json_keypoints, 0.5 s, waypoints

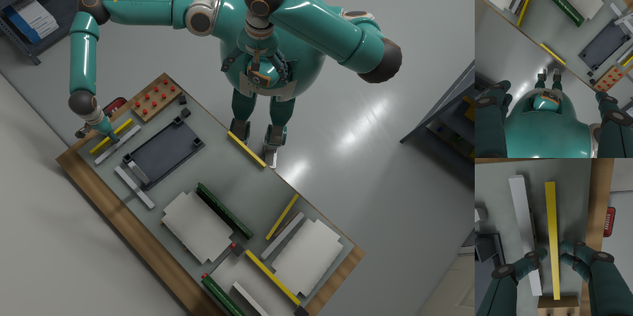R 389 -519 37, 0 0 -100, -57 -82 0, 20, tips 0 -19 145, 12 19 147, -12 18 147. L 302 -40 419, 1 0 -100, 0 -100 0, 126, tips 0 75 145, 12 -74 147, -12 -74 147. Base. Camera 774 -14 1092, -34 -4 -94, -16 99 1
{"right": {"points": [389.3, -518.7, 156.8, 400.5, -502.5, 36.7, 377.6, -535.2, 36.8], "thumb": [0.0, -18.8, 145.2], "index": [11.5, 18.5, 146.8], "middle": [-11.5, 17.8, 146.9]}, "left": {"points": [300.9, -39.2, 538.9, 301.7, -112.6, 419.1, 301.4, 33.5, 418.7], "thumb": [0.0, 75.1, 145.4], "index": [11.5, -74.0, 146.5], "middle": [-11.5, -74.1, 146.5]}, "base": [0.0, 0.0, 0.000]}

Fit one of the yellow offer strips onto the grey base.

{"right": {"points": [389.2, -518.6, 154.7, 398.0, -505.9, 34.6, 379.9, -531.7, 34.7], "thumb": [0.0, -15.2, 145.3], "index": [11.5, 13.5, 146.6], "middle": [-11.5, 13.1, 146.8]}, "left": {"points": [300.9, -39.2, 538.7, 301.7, -112.6, 418.9, 301.3, 33.5, 418.5]}, "base": [0.0, 0.3, 0.000]}
